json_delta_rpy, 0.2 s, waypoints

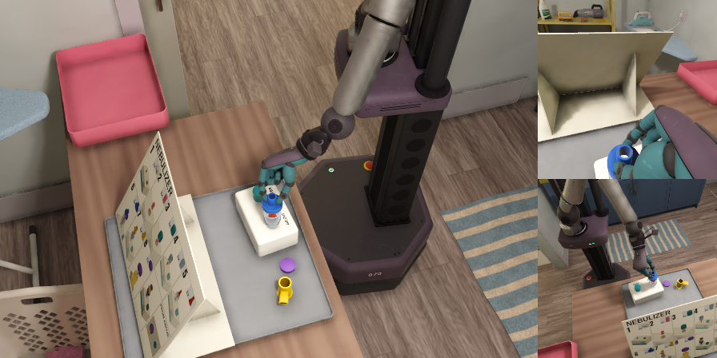R 387 403 186, 22 49 -85, 91 -41 0, 8, tips 15 31 124, 15 64 125, 6 45 63, -10 43 56, -22 42 51. Base. Camera 488 1184 1345, -7 -58 -81, -99 13 -1

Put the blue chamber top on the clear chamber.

{"arm": {"position": {"x": 1.4, "y": 3.8, "z": -9.6}, "rotation": {"roll": 0.1, "pitch": -0.1, "yaw": 0.0}, "grip": 0.00, "thumb": {"thumb_x": 0.9, "thumb_y": 11.7, "thumb_z": -3.1}, "index": {"index_x": 1.4, "index_y": -10.9, "index_z": -3.1}, "middle": {"middle_x": 0.0, "middle_y": 0.0, "middle_z": -0.1}, "ring": {"ring_x": -0.1, "ring_y": -0.2, "ring_z": 0.1}, "little": {"little_x": 0.5, "little_y": -0.4, "little_z": 0.5}}, "base": {"forward": 0.0, "left": 0.1, "turn_left": 0.0}}
